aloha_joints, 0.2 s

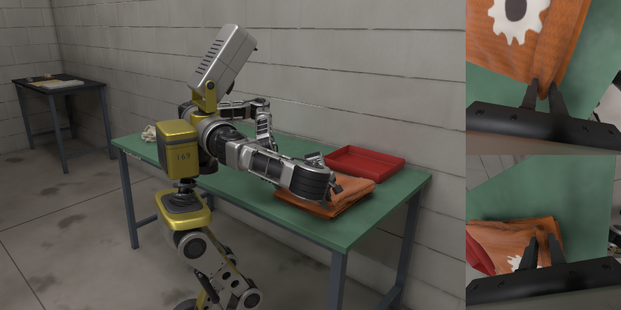R joints 90 77 -106 132 -119 57 -48, 395 -253 871, 42 16 -89, -83 -32 -45, 20. L joints 91 -5 -104 112 68 -97 50, 321 -49 871, 42 16 -89, -83 -32 -45, 20. Torso joints 372. Base. Camera -344 -1168 1506, 36 86 -36, 92 -39 -2
[1.585, -0.095, -1.813, 1.948, 1.187, -1.694, 0.866, 0.18, 1.574, 1.350, -1.856, 2.309, -2.078, 0.994, -0.839, 0.18, 0.372, 0.000, 0.000, 0.000]

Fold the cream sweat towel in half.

[1.579, -0.094, -1.803, 1.950, 1.197, -1.691, 0.866, 0.36, 1.577, 1.354, -1.854, 2.316, -2.060, 1.014, -0.846, 0.27, 0.372, 0.000, 0.000, 0.000]
